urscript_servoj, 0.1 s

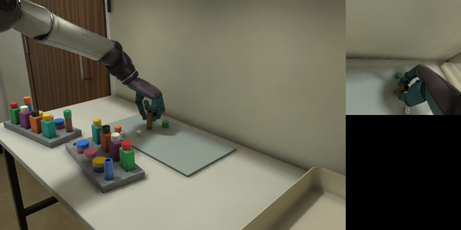R joints -30 47 -20 68 -24 52 78, 691 105 54, 0 0 -100, 67 -74 0, 12, tips 15 32 124, 24 56 126, 6 61 125, -10 40 64, -21 39 57. Torso joints 632. Base. Camera 32 -572 430, 70 61 -37, 66 -75 1
servoj([-0.5155, 0.8250, -0.3535, 1.1947, -0.4117, 0.9090, 1.3637])
rq_move(223)
set_thumb([0.015, 0.032, 0.124])
set_index([0.024, 0.056, 0.126])
set_middle([0.006, 0.061, 0.125])
set_ring([-0.010, 0.040, 0.064])
set_little([-0.021, 0.039, 0.057])
set_torso([0.632])
set_base([0.000, 0.000, 0.0000])

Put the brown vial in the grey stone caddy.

servoj([-0.5151, 0.8215, -0.3528, 1.1912, -0.4109, 0.9152, 1.3599])
rq_move(255)
set_thumb([0.016, 0.042, 0.121])
set_index([0.023, 0.051, 0.124])
set_middle([0.006, 0.056, 0.123])
set_ring([-0.010, 0.040, 0.061])
set_little([-0.021, 0.039, 0.056])
